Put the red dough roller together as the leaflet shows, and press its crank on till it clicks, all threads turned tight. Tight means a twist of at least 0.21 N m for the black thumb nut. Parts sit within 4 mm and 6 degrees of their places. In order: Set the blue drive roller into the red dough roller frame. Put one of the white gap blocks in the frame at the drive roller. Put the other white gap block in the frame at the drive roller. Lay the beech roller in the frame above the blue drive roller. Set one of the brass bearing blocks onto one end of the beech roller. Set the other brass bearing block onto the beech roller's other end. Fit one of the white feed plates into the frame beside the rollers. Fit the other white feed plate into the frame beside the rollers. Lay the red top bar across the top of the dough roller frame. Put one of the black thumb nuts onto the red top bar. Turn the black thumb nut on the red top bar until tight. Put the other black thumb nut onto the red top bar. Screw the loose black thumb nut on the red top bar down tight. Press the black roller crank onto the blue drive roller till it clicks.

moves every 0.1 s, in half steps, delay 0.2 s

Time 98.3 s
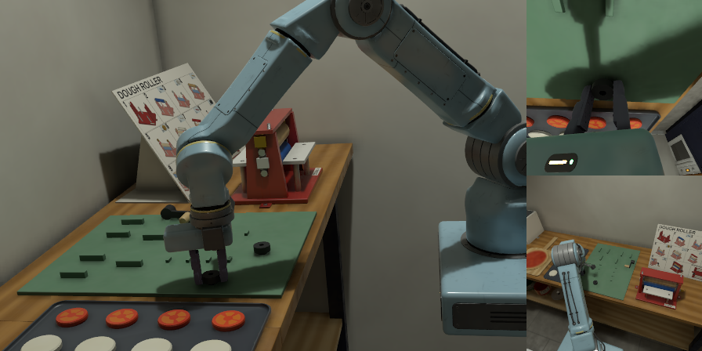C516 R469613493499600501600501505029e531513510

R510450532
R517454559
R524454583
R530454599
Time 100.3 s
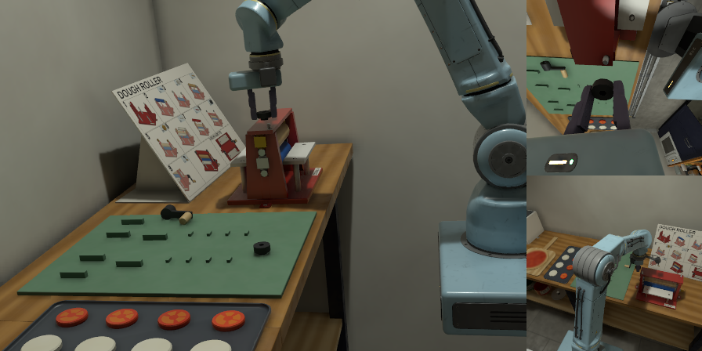C516 R497567587499600501600501504029e564490549

R500518504
hold
hold
hold
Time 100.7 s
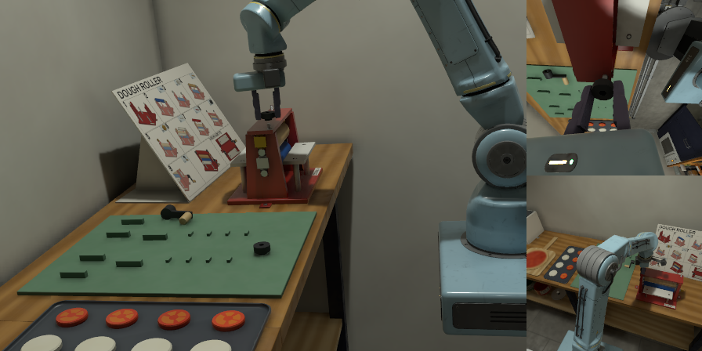C516 R498570590500600501600500504029e563491551

R501502498
R499506497
R499508497500498500500
R499510497
R500510500
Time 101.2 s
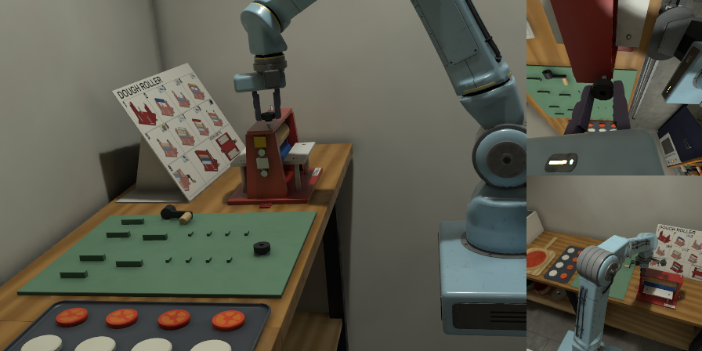C516 R498570590499600501600501504029e563491551

R500512500
R500510500
R500506500
hold
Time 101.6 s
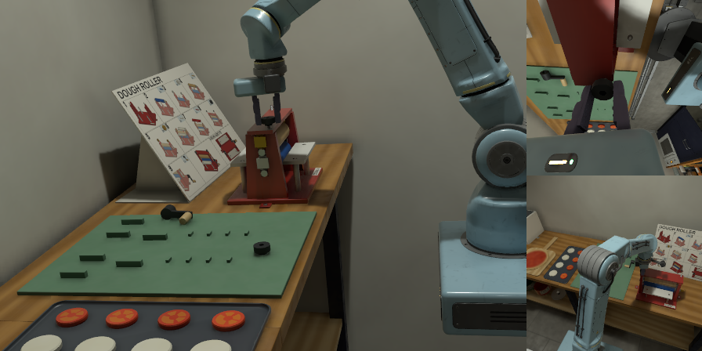C516 R498573590500600501600500505029e562491551

hold
R499502497500524500500
R500500496500550500500e493500486
R497500492500574500500
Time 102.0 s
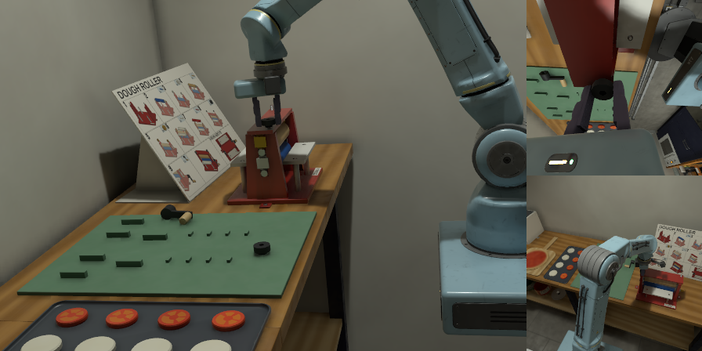C516 R497573590499600501600501503029e562491551

R496500490500592500500
R493500491500598500500
R492500492500600500500
R492500494500602500500
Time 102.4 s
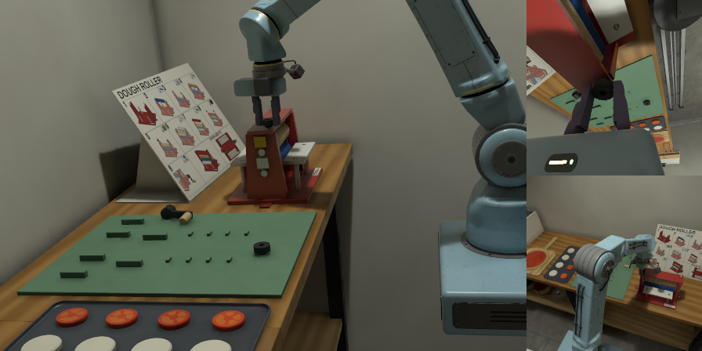C516 R497573588500600501584501446029e560491548

R491500496500604500500
R490500498500606500500
R489500500500608500500e477510477
R490500502500610500500e474512474
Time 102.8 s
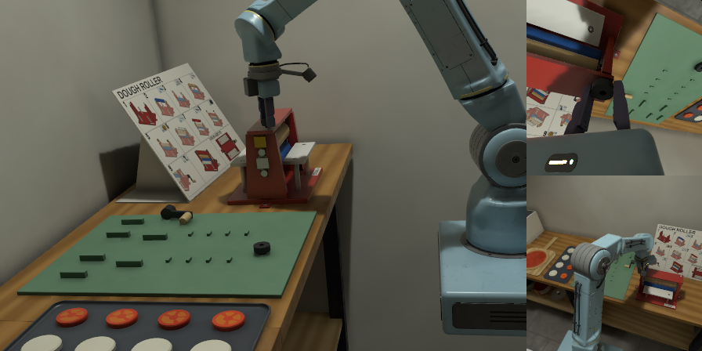C516 R494573586500600501512501401029e557492543

R490500504500610500500
R492500508500612500500
R494500510500612500500
R495500511500612500500
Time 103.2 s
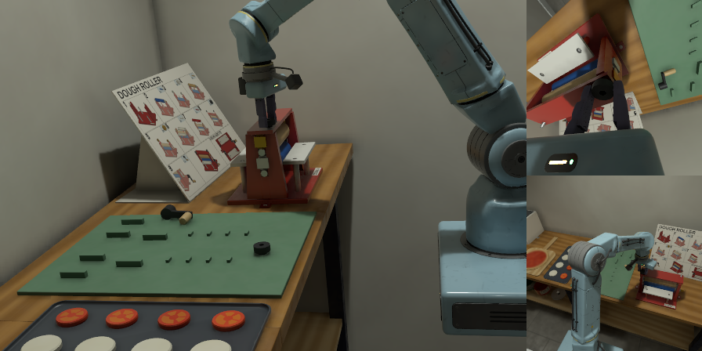C516 R491573587500600501434500425029e551495539

R497500512500612500500
R500500511500610500500e468520472
R502500512500608500500e465522468
R504498510500610500500e467524469
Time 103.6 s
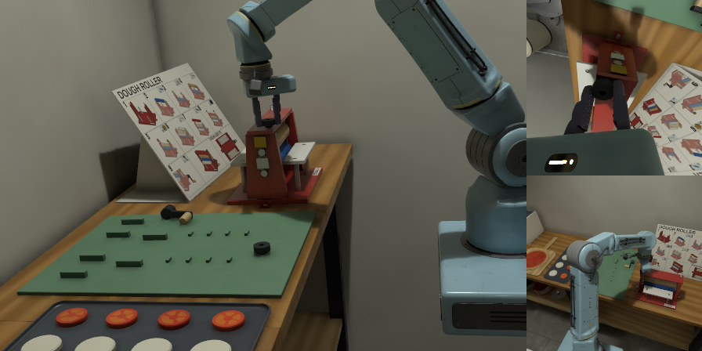C516 R490573590500600500401500490029e546498535

R507498509500610500500e467526469
R510498508500608500500
R510498506500610500500
R511498505500610500500
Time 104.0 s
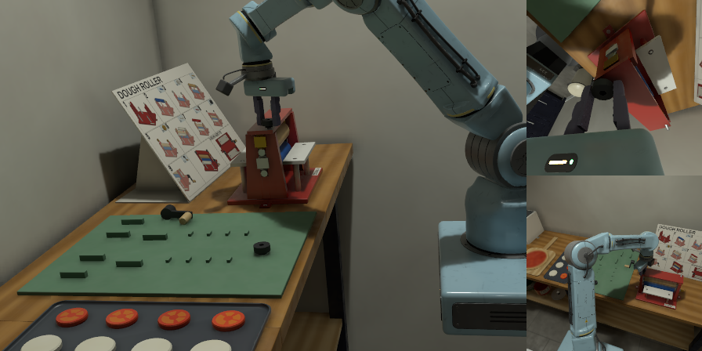C516 R492573593500600500426500567029e539503529

R512498503500612500500
R512498498500610500500e457548463
R512498496500608500500
R509498495500596500500
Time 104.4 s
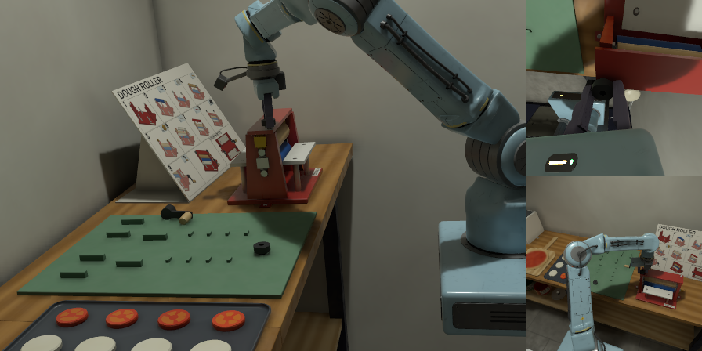C516 R495574593500600500512500599029e528514519

R506498496500576500500
R503498497500548500500
R500498500500520500500
hold
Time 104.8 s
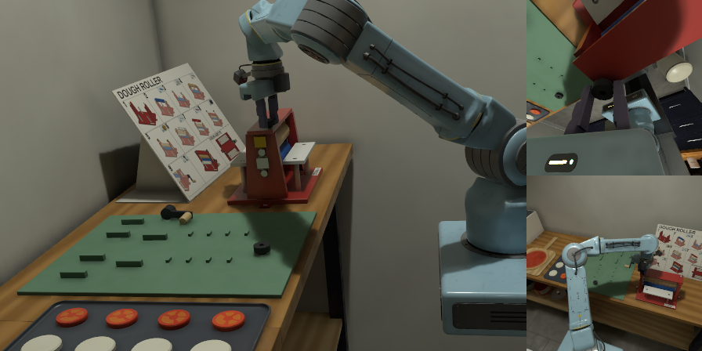C516 R497574592500600500564500577029e522522515

hold
R496498505500476500510
R494498508500448500507
R491498511500418500500
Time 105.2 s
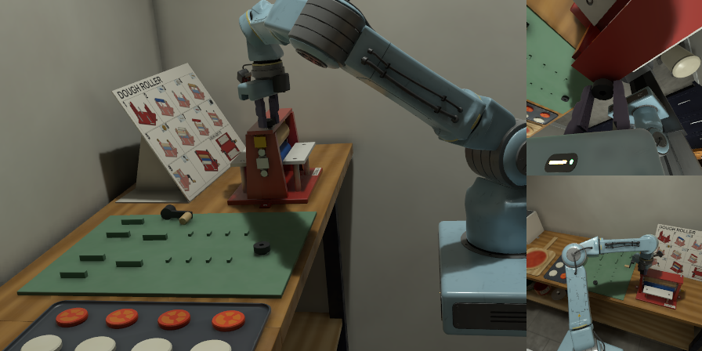C516 R497574592500600500564500577029e521522515

R488500508500398500500
R486500503500388500500
R484500498500388500500
R485500494500388500500e536462532
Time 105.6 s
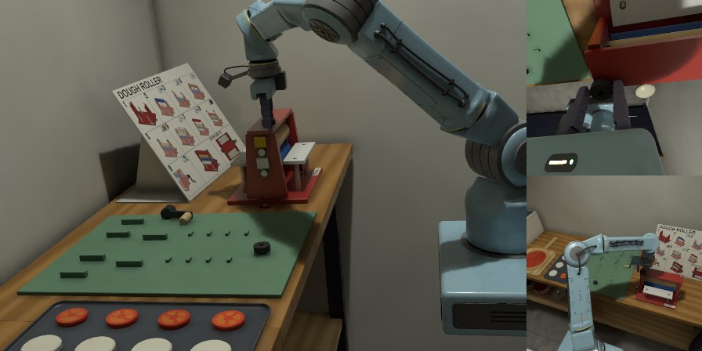C516 R494573594500600500492500600036e530511522

R486498492500386500500e535468532
R488500488500388500500e535470532
R490500487500388500500e535472530
R495500485500390500500e534474527
